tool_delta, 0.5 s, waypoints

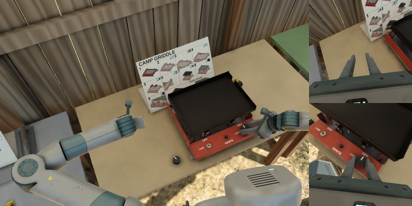R 387 1159 648, -45 82 34, 60 0 80, 36. L -157 1047 640, -3 81 58, 100 0 6, 39. Base. Camera 1239, -4 82 58, 100 5 0

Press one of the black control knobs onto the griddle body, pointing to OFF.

R500500500500500500515 L500500500500500500499 B500500500
